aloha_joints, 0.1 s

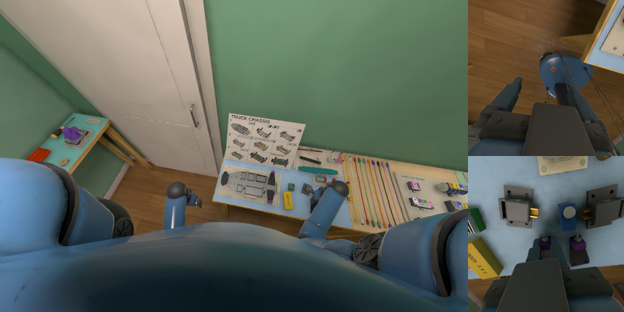R joints 37 -1 89 0 -87 -35, 356 -421 843, 0 0 -100, -4 -100 0, 21. L joints 11 -29 122 0 -93 -11, 255 250 904, 0 0 -100, 0 -100 0, 94. Torso joints 818. Base. Camera 96 7 1727, 49 5 -87, 11 -99 0
[0.194, -0.499, 2.127, 0.000, -1.627, -0.194, 1.00, 0.642, -0.025, 1.549, 0.004, -1.523, -0.604, 0.22, 0.818, 0.000, 0.000, 0.000]

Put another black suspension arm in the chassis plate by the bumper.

[0.194, -0.499, 2.127, 0.000, -1.627, -0.194, 1.00, 0.642, -0.026, 1.559, 0.004, -1.533, -0.604, 0.00, 0.818, 0.000, 0.000, 0.000]
